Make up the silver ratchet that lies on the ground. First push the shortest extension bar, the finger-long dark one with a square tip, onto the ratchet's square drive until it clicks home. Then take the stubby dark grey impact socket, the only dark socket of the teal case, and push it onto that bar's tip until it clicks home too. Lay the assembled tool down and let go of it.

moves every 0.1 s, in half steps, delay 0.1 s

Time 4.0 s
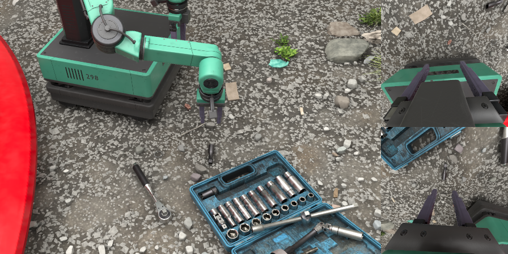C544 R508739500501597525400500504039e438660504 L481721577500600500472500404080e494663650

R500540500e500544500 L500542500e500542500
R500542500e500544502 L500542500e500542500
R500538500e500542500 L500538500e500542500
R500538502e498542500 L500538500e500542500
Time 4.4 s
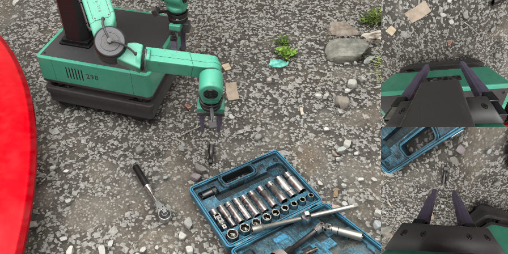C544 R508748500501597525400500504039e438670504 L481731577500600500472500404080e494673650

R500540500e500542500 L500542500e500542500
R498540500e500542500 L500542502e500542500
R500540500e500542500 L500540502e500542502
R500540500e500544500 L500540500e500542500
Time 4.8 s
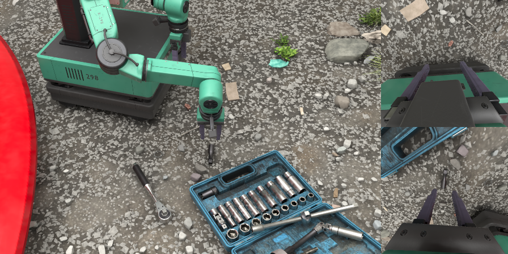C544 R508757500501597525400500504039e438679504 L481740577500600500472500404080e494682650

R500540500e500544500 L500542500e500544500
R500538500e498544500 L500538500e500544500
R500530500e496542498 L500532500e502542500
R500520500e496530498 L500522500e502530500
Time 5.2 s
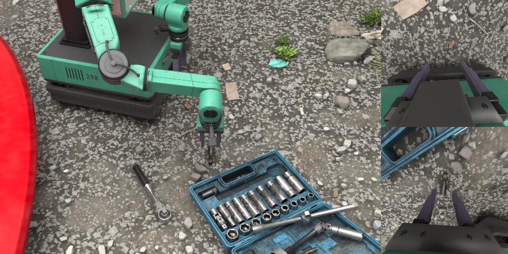C544 R508766500501597525400500504039e438688504 L481748577500600500472500404080e494691650

hold
R500500502
hold
hold
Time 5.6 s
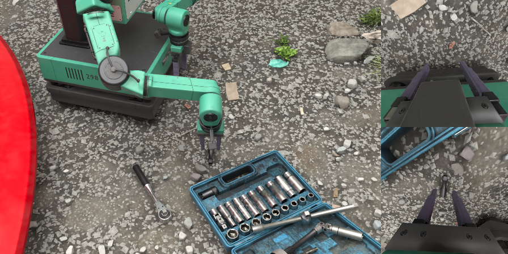C544 R508769500501597525400500504039e437692503 L481751577500600500472500404080e495695650

hold
R500506500
R500514502500502500497
R500522504
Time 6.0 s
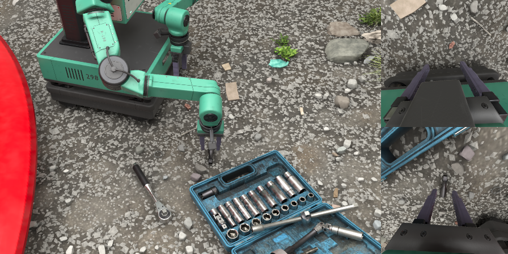C544 R508770500501597525400500505039e438692503 L481751577500600500472500404080e495695650

R500530504500502498500
R502536504500502498500
R502536504500504500500
R502528504
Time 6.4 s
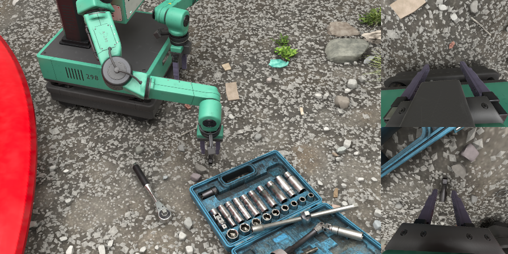C544 R508776501502597526400500506036e439694506 L481751577500600500472500404080e495695650

R502520502
R500512502
R500506500
hold
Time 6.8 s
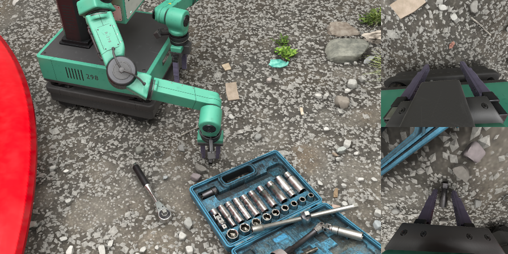C544 R508781501502597526400500507036e441695508 L481751577500600500472500404080e495695650

R500500500
hold
R500498500500500500464
R500498500
hold
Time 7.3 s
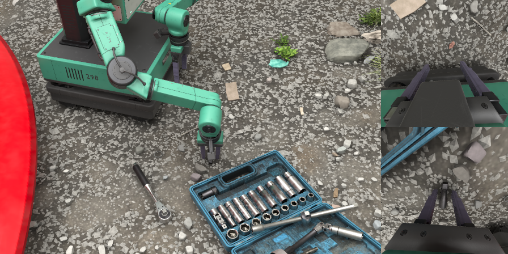C544 R508782501502597526400500507036e442695508 L481751577500600500472500404080e495695650

hold
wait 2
R500494500
R500488500
R500476500
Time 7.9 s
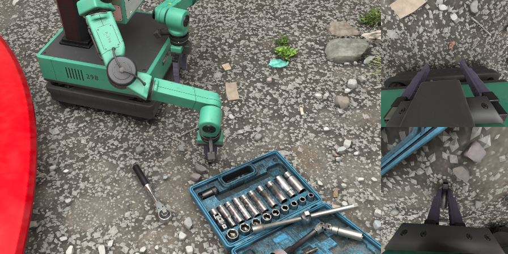C544 R508781501502597526400500507015e442695508 L481751577500600500472500404080e495695650

R500462500
R500456500
R500462500
R498474500
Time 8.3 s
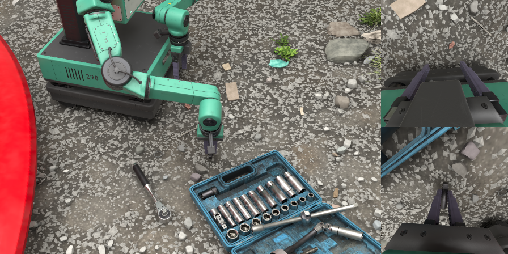C544 R508774501502597525400500507015e439694505 L481751577500600500472500404080e495695650

R500486500
R500492502
hold
hold
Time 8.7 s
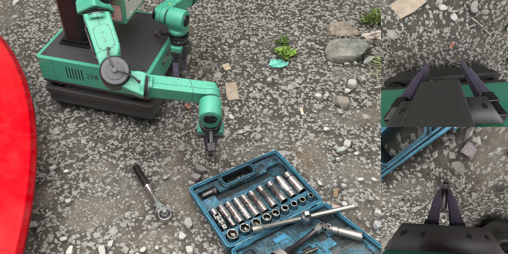C544 R508772501502597526400500507015e438693504 L481751577500600500472500404080e495695650

hold
R497494494490502503500
R492492485477502508500
R485486474460502514500
R478482465444500520500
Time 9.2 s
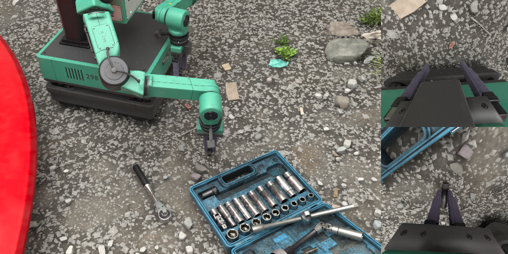C544 R507771500499598518400498508015e437693504 L481751577500600500472500404080e495695650

R472476457427494522500
R471472451417488521500
R475470449414480515500
R477472447413472507500
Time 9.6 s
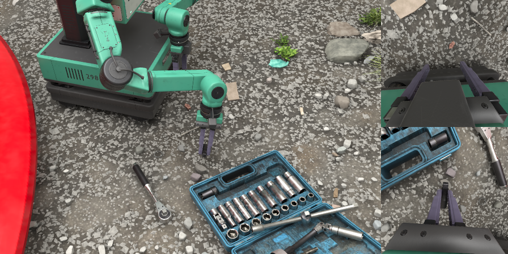C544 R502767491486594468401488508015e438694505 L481751577500600500472500404080e495695650

R476474445418464499500
R472474443422460492500
R465474434431458485500
R458476423440458482500
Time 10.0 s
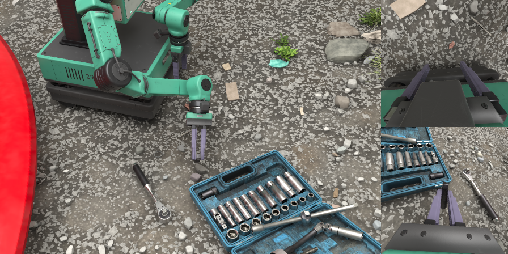C544 R496762479501558419401489491015e434695505 L481751577500600500472500404080e495695650

R446476406452460481500
R437476395464462482500
R429478390475466485500
R431484394485472486500
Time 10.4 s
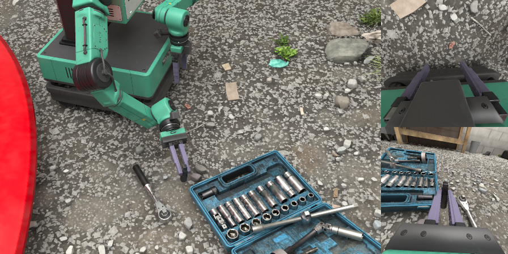C544 R486757460533524409406496465015e421689498 L481751577500600500472500404080e495695650

R441494411493482489500
R457502435497488494500
R476506463
R492506485
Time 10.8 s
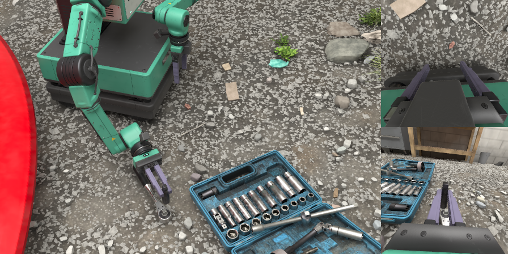C544 R473757441549514414413500451015e414682494 L481751577500600500472500404080e495695650

R498504498
R498500500
hold
hold
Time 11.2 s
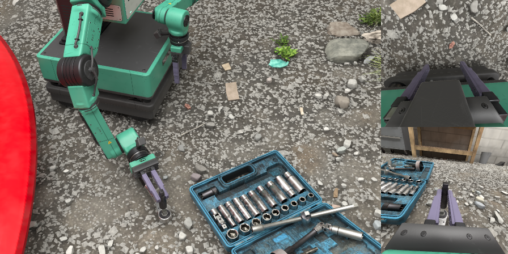C544 R472758439549514414413500450015e414683495 L481751577500600500472500404080e495695650

hold
R502510500498496498500
R504522500498494498500
R504522500
R500514500
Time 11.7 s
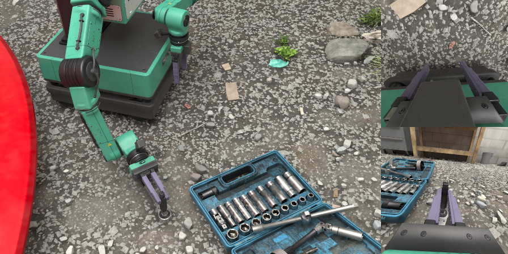C544 R473761439551513415414500448015e415686496 L481751577500600500472500404080e495695650

R500508500500506500500
R500506502500510500500
R498504500500512500500
R498504500502510500500
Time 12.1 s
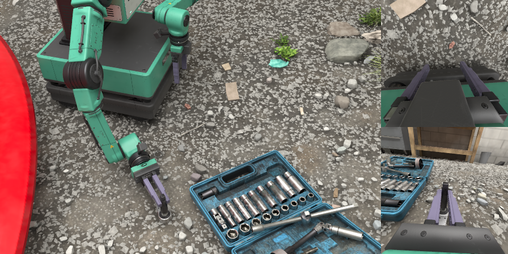C544 R473763439548513413413500451015e416689498 L481751577500600500472500404080e495695650

hold
R500498502500502500500
hold
hold
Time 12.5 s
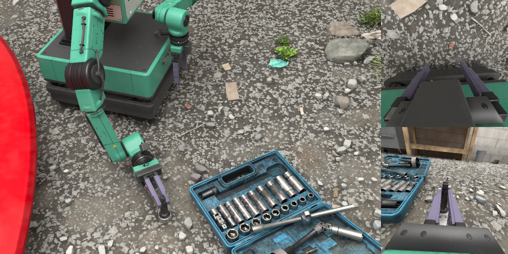C544 R473764439544514411410500456015e417690499 L481751577500600500472500404080e495695650

R500500502
R500506502
R500514504502500500500e512508505
R499520506504500500500
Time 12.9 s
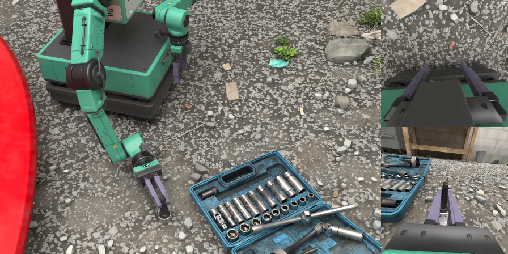C544 R473765439544513411410500456015e417691500 L481751577500600500472500404080e495695650

R499518506506498503500
R499524510508498503500
R499530512510498505500
R499532512512498505500
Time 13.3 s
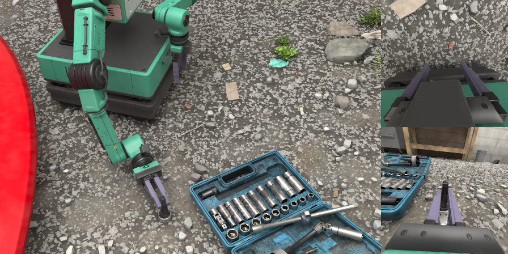C544 R472767439544514411411500455015e419692500 L481751577500600500472500404080e495695650

hold
hold
R499520510508500503500
R499512508504500502500
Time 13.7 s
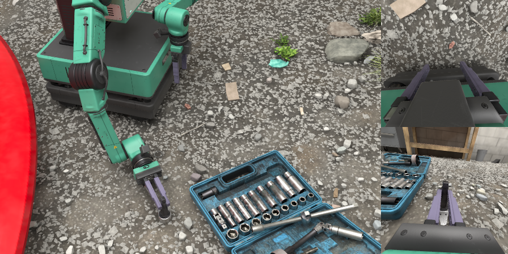C544 R473767439544515412411500455015e419692500 L481751577500600500472500404080e495695650

R500506504502500500500
R500498502500500498500
R500492500498500498500
R500484500
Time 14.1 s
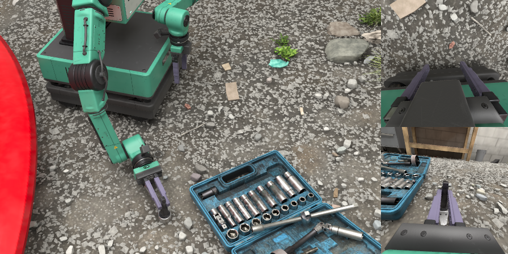C544 R473767439544514411410500456015e419692500 L481751577500600500472500404080e495695650

R500480500
R500480498498500500500
R500486498
R500490498
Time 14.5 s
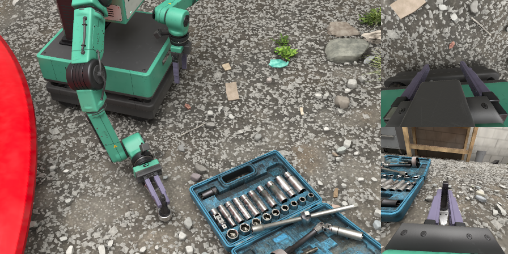C544 R473765439544514411410500455015e418690499 L481751577500600500472500404080e495695650

hold
R500494500
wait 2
R500498500
R500502500
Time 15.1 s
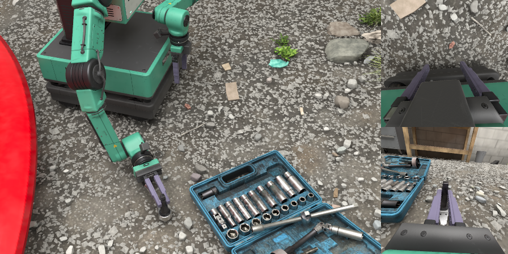C544 R473764439544513411410500455015e418690499 L481751577500600500472500404080e495695650

R500504500
R500506502
R500506502
R498504502498500500521
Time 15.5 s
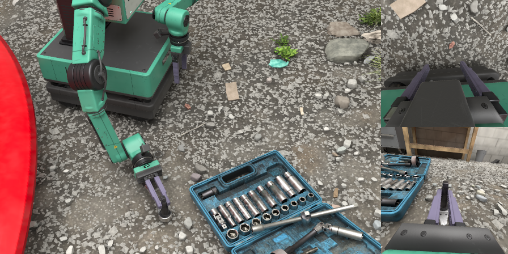C544 R473766439544514411410500455015e418691499 L481751577500600500472500404080e495695650

hold
hold
hold
R500498502500500500503
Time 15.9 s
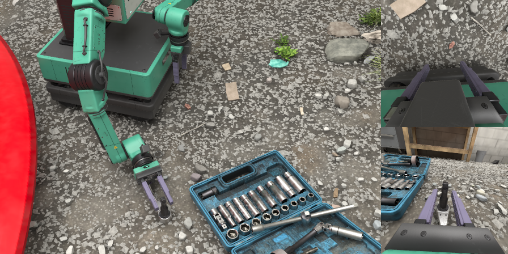C544 R473766439544514411410500455036e419692500 L481751577500600500472500404080e495695650

R497492506
R493486511500500500506
R490480523500504504500
R485478531499512510505
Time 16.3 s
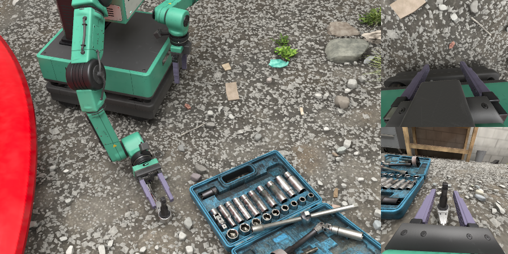C544 R471765441544514411410500456045e418690499 L481751577500600500472500404080e495695650

R484482539502526520500
R487492543505540533500
R502500540514552542500
R520508538525558547503
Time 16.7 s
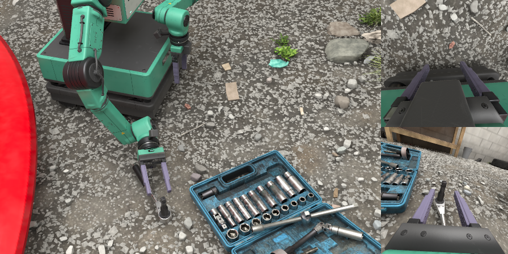C544 R469762449520523405404483476050e416688497 L481751577500600500472500404080e495695650

R547508531544550545500
R572506522561534535500
R593500514576516520500
R602500509586500505500
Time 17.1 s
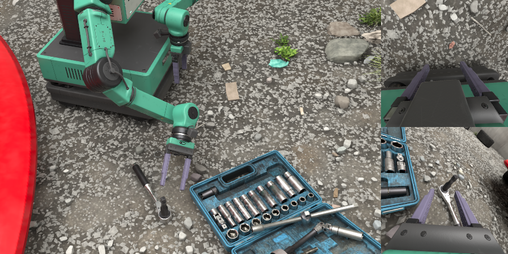C544 R480764454480554418409459495053e429692501 L481751577500600500472500404080e495695650

R598500508590486489500
R586502509589478475503
R565500511578476466500
R547500511562476464500
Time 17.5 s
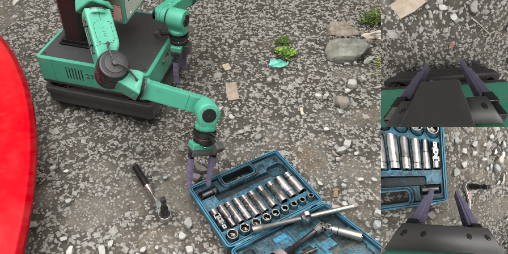C544 R500765456493594466409480464055e437685498 L481751577500600500472500404080e495695650

R527500509543480470500
R514500505526486479500
R504500502513492489500
hold
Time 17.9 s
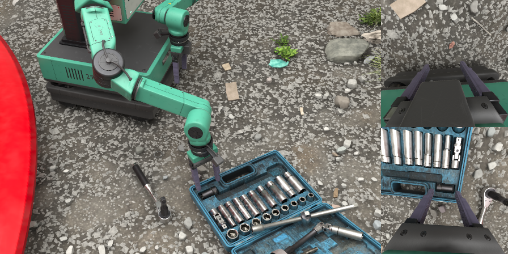C544 R505765458513599495413509451056e436682496 L481751577500600500472500404080e495695650

R498500502
R498500502500500500500
hold
R498498500
R498500500
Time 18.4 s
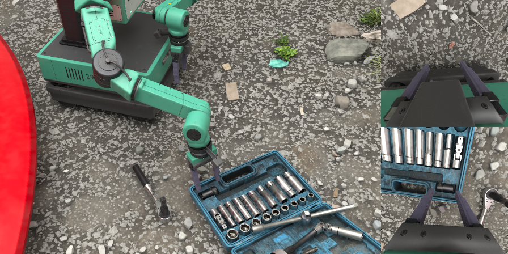C544 R505766458514599496414510450056e436682496 L481751577500600500472500404080e495695650

R502514502500502498500
R506528503
R506530503500502500500
R502522500
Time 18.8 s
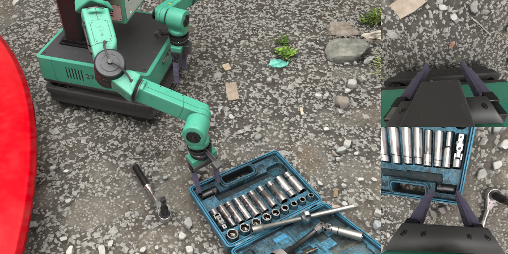C544 R506769458515599496414511451056e437683497 L481751577500600500472500404080e495695650

R498514498
R498510498
R498508500
R498506500
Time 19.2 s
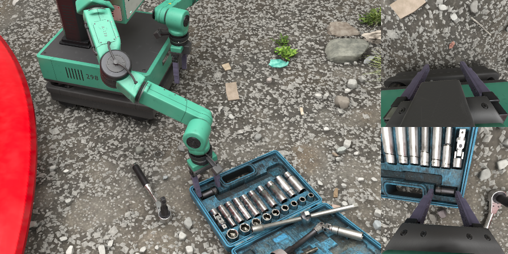C544 R506773458514599496413511451056e440685499 L481751577500600500472500404080e495695650

R498504500
hold
hold
R500500500500500500460
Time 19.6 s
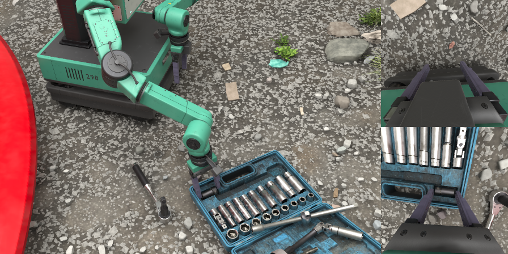C544 R506774458514599496413511451055e441686499 L481751577500600500472500404080e495695650

R500500500500500500460
R500500500500500500460
R500498500498500498490
R500498500498500498490
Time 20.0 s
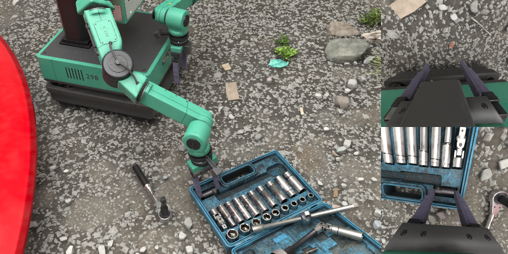C544 R506774458514599496413511452050e441686500 L481751577500600500472500404080e495695650

R500492500500500500490
R500484502
R502470500
R500460500e480480482
